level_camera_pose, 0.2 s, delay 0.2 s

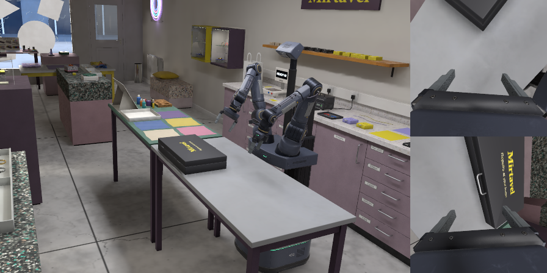R 151 734 2581, -49 84 -23, -82 -53 -22, 110. L 319 762 2197, -32 94 8, 49 9 86, 110. Base. Camera 1774, 1 30 95, 100 -4 0
R538684895451584477418447478110 L580690799468594508549509586110 B500500500

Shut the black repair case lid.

R539681897455586478416450479110
